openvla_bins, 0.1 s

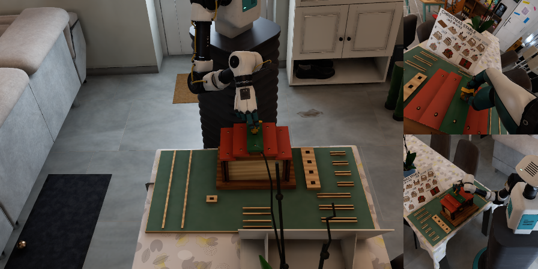R 188 -41 1511, 24 75 61, -10 65 -76, 5, tips 15 36 124, 24 56 125, 6 57 124, -10 43 56, -22 42 50. Base. Camera 1254, -9 -75 -66

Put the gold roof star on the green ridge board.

128 130 129 128 128 128 0 128 128 128 128 128 128 128 128 128 128 128 128 128 128 128 128 128 128
